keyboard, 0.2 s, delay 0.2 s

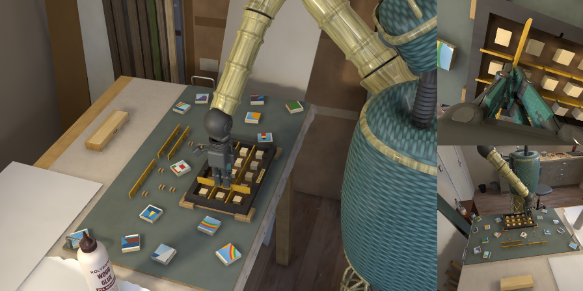R -67 1079 1145, 0 100 -1, 36 1 93, 3. Base. Camera 2073, -5 63 77, 100 8 0

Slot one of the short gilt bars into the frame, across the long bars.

> f1 s1 x3
